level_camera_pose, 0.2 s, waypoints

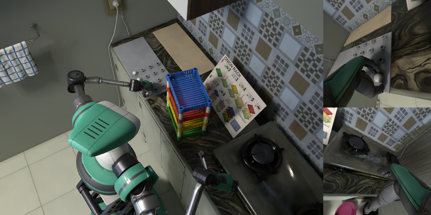R 247 1296 420, 0 100 1, 99 0 10, 96, tips 15 -12 123, 21 106 124, 4 106 125, -13 107 122, -28 104 102. L -115 1564 1124, 0 100 0, -51 0 -86, 36, tips 15 -21 124, 24 -72 125, 6 -72 125, -10 -41 66, -22 -39 60. Base. Camera 2438, -1 84 54, 100 1 0
R562824355500600501599500510096t500500500i500500500m500500500r500500500l500500500 L471891531500600500449500414036t500500500i500500500m500500500r500500500l500500500 B500500500

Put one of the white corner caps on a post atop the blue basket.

L471889531500600502449501414027t501490498i500503500m500504499r500500499l500500498
